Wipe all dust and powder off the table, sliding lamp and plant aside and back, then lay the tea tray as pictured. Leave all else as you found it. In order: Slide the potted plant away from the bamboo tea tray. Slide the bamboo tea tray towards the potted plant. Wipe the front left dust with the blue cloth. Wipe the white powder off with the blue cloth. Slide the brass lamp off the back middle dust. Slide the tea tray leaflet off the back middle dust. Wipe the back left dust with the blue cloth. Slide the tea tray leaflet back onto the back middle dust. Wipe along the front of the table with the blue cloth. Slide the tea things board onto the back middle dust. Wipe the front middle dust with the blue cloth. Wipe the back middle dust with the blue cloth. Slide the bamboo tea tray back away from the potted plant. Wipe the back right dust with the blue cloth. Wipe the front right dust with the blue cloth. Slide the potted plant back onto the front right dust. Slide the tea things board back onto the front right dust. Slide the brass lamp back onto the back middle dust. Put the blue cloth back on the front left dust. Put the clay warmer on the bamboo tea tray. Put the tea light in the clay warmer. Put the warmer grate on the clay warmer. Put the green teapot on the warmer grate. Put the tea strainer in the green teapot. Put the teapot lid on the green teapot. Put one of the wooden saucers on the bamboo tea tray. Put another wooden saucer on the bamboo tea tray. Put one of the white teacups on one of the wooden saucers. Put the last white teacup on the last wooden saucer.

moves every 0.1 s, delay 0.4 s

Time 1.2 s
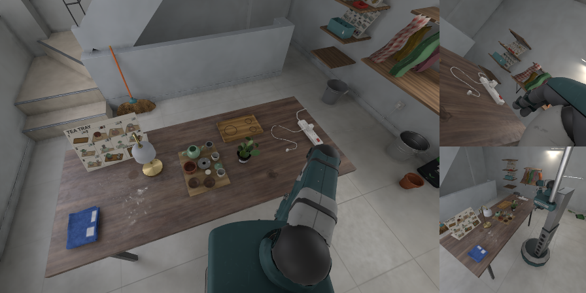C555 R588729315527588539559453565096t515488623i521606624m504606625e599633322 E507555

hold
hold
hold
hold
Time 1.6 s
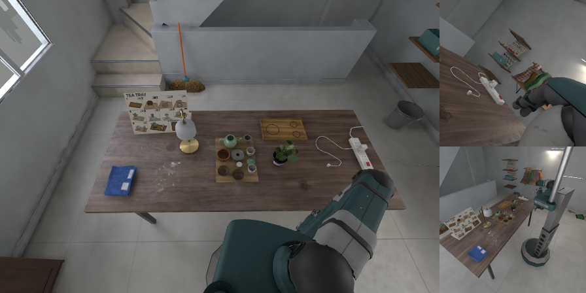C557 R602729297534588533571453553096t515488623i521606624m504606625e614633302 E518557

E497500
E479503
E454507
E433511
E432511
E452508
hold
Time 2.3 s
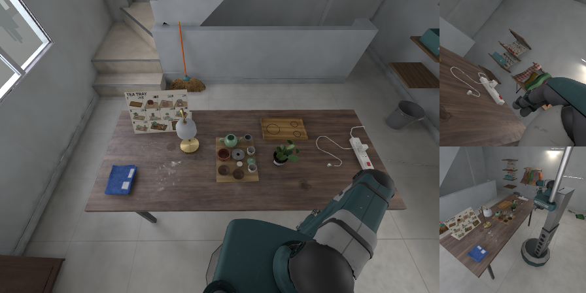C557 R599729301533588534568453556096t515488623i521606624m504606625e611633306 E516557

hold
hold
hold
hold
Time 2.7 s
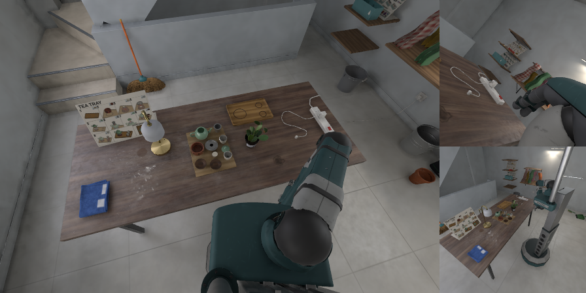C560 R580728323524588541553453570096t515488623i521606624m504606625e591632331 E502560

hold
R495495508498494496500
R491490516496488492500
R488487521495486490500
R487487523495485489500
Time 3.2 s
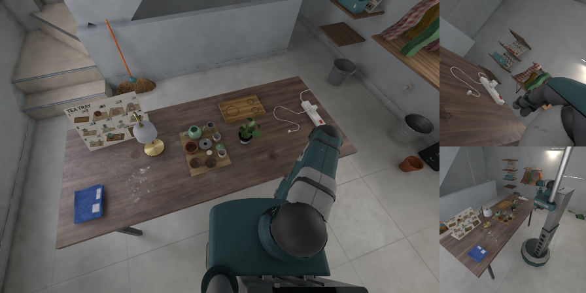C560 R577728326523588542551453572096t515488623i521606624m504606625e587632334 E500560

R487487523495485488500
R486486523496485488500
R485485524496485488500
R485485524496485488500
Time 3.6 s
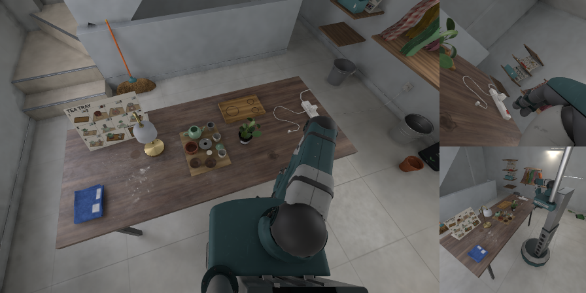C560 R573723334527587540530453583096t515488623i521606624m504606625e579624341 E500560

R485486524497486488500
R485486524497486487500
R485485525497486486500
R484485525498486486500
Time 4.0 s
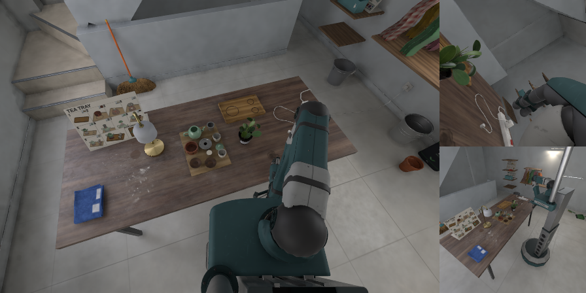C560 R568717344534585541502455589096t515488623i521606624m504606625e569612345 E500560

R484485525498487486500
R484485525498487486500
R484485525499487486500
R484485526499487486500
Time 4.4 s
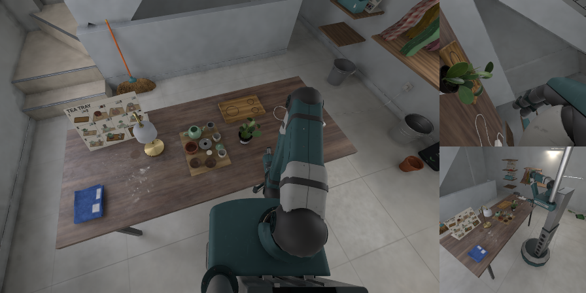C560 R562711355541579546475461589096t515488623i521606624m504606625e559601347 E500560

R484484527499487485500
R484484527500488485500
R483484526500488485500
R483484526500488485500
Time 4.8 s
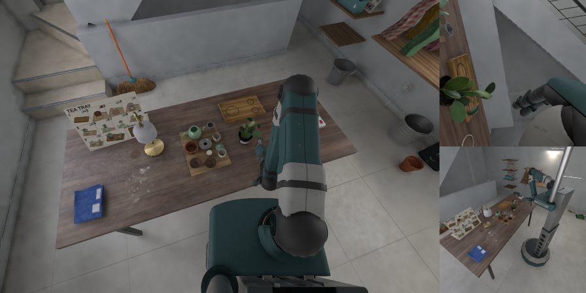C560 R556704366548570553451471582096t515488623i521606624m504606625e551590346 E500560

R483483527501488485500
R484484527501489485500
R486486524501490487500
R488489519501492489500
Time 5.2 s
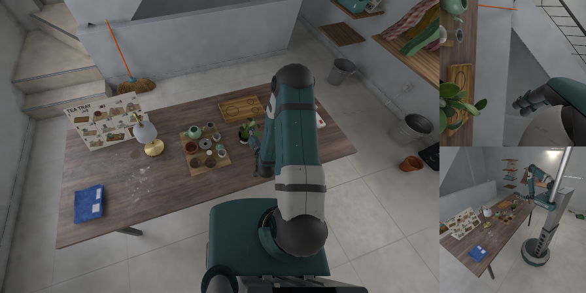C560 R549697377552559561432485572096t515488623i521606624m504606625e544580343 E500560

R493494510
R497498503500499498500
hold
R500500500500500500500
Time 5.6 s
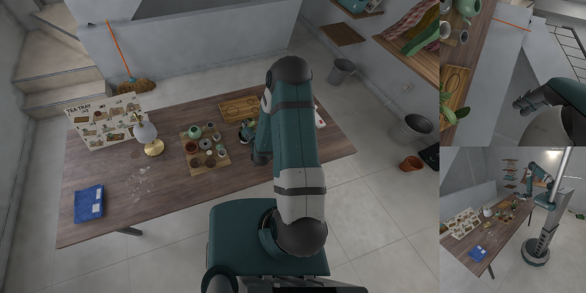C560 R544691388554547570421499562096t515488623i521606624m504606625e539574340 E500560

hold
R500502500
R500506500e500507500
R500511500e500511499
R500515500e500516499
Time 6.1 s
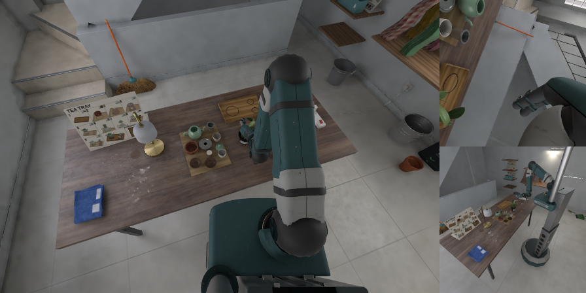C560 R543690389554546570420500561096t515488623i521606624m504606625e539574340 E500560

R500519500e500519500
R500523500e500523501
R500527500e500527503
R500524500e500524502
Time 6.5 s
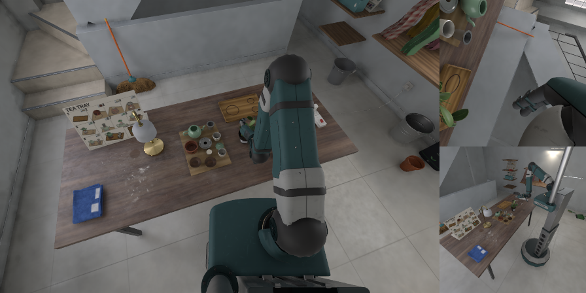C560 R543690389554546570420500561096t515488623i521606624m504606625e539574340 E500560

R500522500e500523501
R500521500e500521500
R500521500e500522500
R500520500e500520499
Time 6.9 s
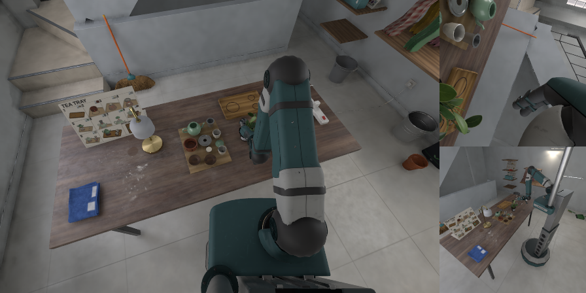C560 R543692389554547570420500561096t515488623i521606624m504606625e539576341 E500560

R500520500e500520499
R500522500e500522500
R500521500e500521500
R500521500e500522500
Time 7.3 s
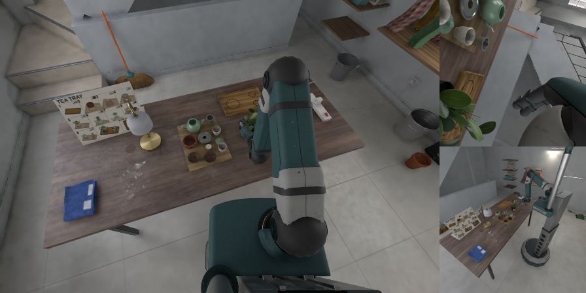C560 R543692389554546570420500561096t515488623i521606624m504606625e539575341 E500560

R500520500e500521500
R500520500e500520500
R500519500e500520500
R500519500e500520500
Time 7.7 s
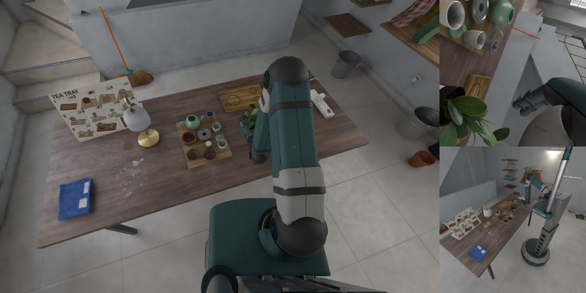C560 R543692389554546570420500561096t515488623i521606624m504606625e539576341 E500560

R500519500e500519500
R500519500e500519499
R500521500e500521500
R500521499e500521500
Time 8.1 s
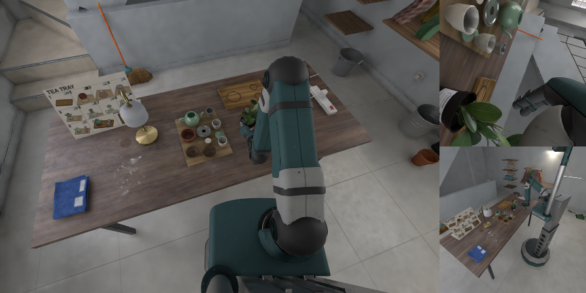C560 R543692389554546570420500561096t515488623i521606624m504606625e539576341 E500560

R500521500e500521500
R500521500e500522500
R500521500e500522500
R500520500e500520500
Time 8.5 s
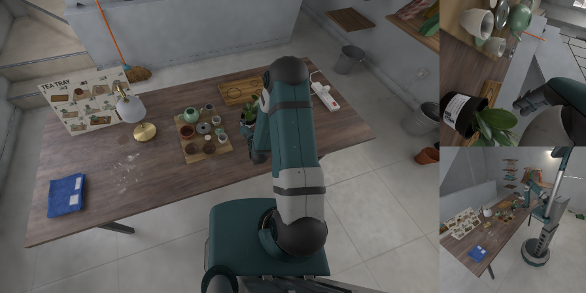C560 R543692389554546570420500561096t515488623i521606624m504606625e539576341 E500560

R500519500e500520500
R500519500e500519500
R500519500e500519499
R500516500e500516497
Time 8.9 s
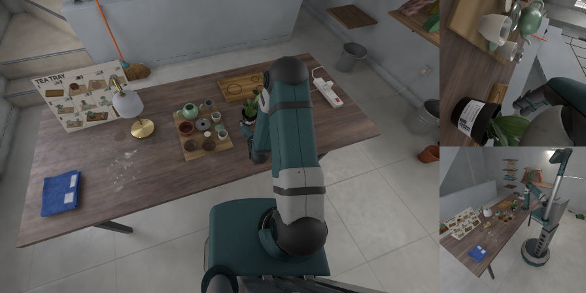C560 R543692389554546570420500561096t515488623i521606624m504606625e539575341 E500560

R500511500e500511497
R500506500e500506498
hold
hold
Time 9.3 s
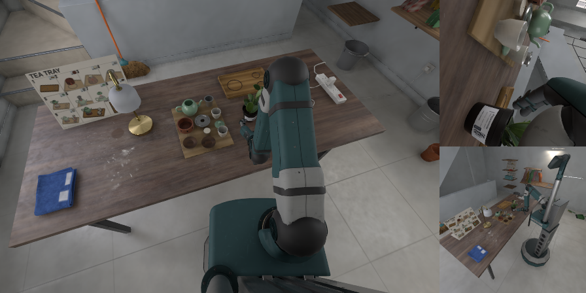C560 R543692389554546570420500561096t515488623i521606624m504606625e539574341 E500560

hold
hold
R490500499500498500500
R481500501500496500500
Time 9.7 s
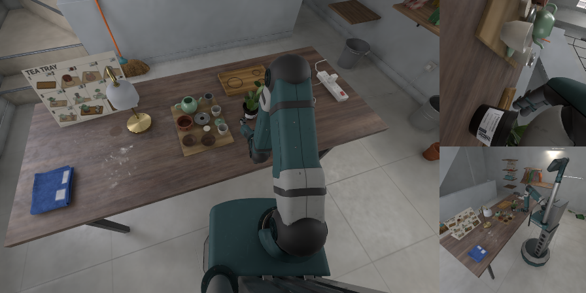C560 R543690389554546570420500561096t515488623i521606624m504606625e539573340 E500560

R479500513500496500500
R483501526500497500500
R486500538500498500500
R488500544
R490500538500499500500
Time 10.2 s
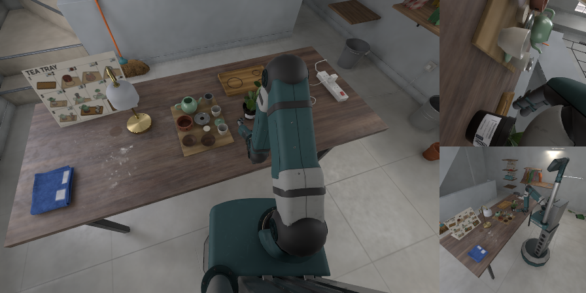C560 R538690390551546572418500557096t515488623i521606624m504606625e535573339 E500560

R493500525
R495499512
hold
R499500501
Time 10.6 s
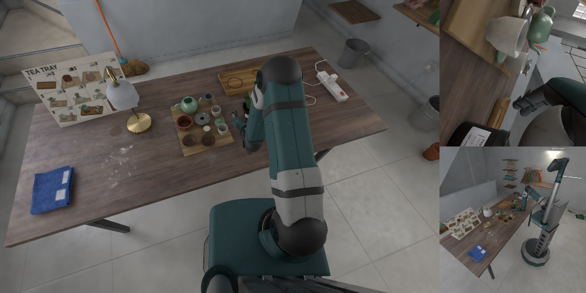C560 R533690406549546574417500555096t515488623i521606624m504606625e534575340 E500560

R500500500
R500500499
R497502496500499500500
R495504495
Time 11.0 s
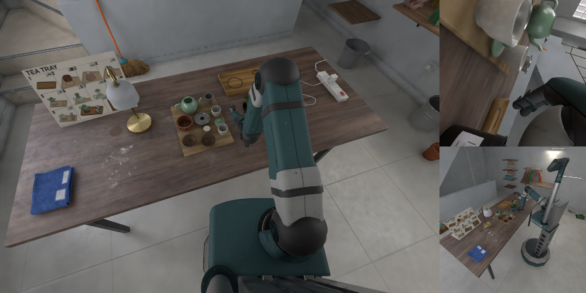C560 R531690411549546574416500555096t515488623i521606624m504606625e533575340 E500560

R501508504500500500500
R509512514500502500500
R515514519500503500500
R515513520500503500500
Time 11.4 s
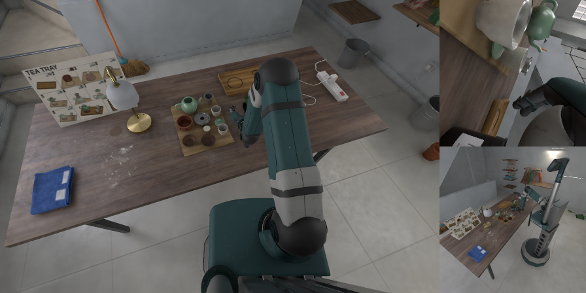C560 R530691410548546574416500554096t515488623i521606624m504606625e533576340 E500560

R513512518500503500500
R512510515500503500500
R511509514
R510509514500502500500
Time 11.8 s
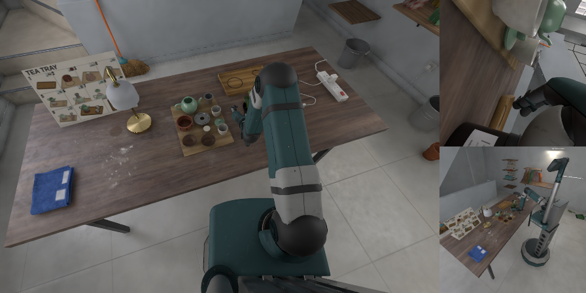C560 R535696417551546573418500557096t515488623i521606624m504606625e535582343 E500560

R509508513500502500500
R508507511
R504504506500501500500
R501502502
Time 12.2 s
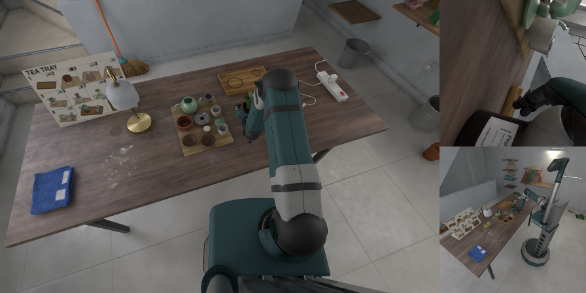C560 R540700422553546571420500560096t515488623i521606624m504606625e537586345 E500560

hold
Ri500495501m500494500
Ri500488501m500488500
Ri500486501m500488500
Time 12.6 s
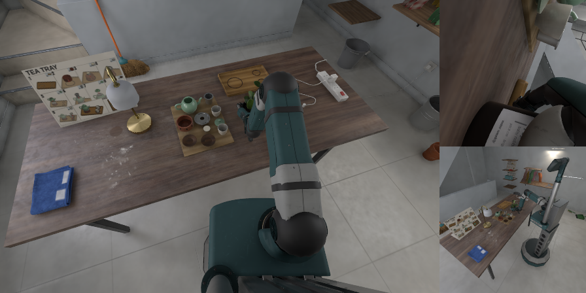C560 R542702426554546570421500561096t515488623i521606624m504606625e539590346 E500560

Ri500489500m500488500
Rt500502501i500502500m500501500
Rt500507502i500501500m500502500
Rt500515504i500495501m500498500
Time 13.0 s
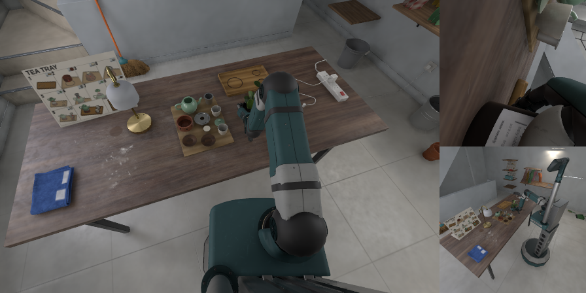C560 R542702426554546570421500561092t515488623i521594626m504596625e539590346 E500560

Rt500518504i500489501m500494500
Ri500491500
Rt500511502i500492500m500496500
Ri500491499
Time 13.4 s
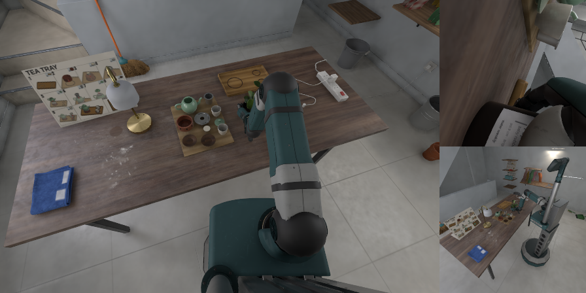C560 R542702426554546570421500561083t515494625i521591626m504593625e539590346 E500560

Rm500496500
hold
Rt500509501i499491500
hold
